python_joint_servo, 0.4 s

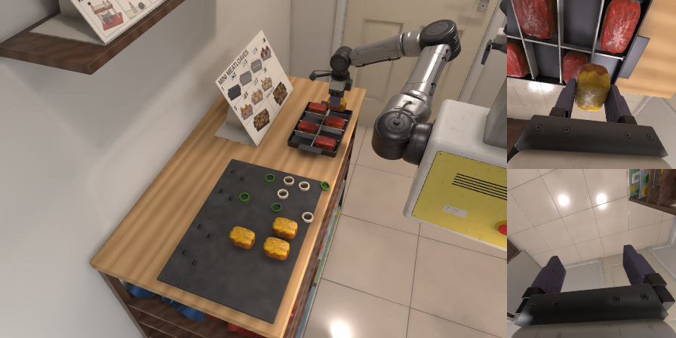R joints 104 8 -89 65 -79 98 -121, 598 4 300, 0 0 -100, 0 100 0, 94. L joints 107 -9 116 106 79 64 4, 429 500 115, -1 0 -100, 100 8 -1, 48. Torso joints 412. Base. Camera -783 178 992, 60 36 -72, 47 -88 -5
right.servo_j([1.813, 0.134, -1.555, 1.140, -1.371, 1.714, -2.119])
right.gripper.move(0.094)
left.servo_j([1.862, -0.156, 2.016, 1.848, 1.373, 1.120, 0.070])
left.gripper.move(0.048)
torso.move(0.412)
base.move(0.000, 0.000, 0.000)

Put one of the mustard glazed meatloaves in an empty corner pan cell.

right.servo_j([1.812, 0.134, -1.555, 1.139, -1.371, 1.713, -2.119])
left.servo_j([1.814, -0.159, 2.041, 1.756, 1.390, 1.110, 0.152])
left.gripper.move(0.044)
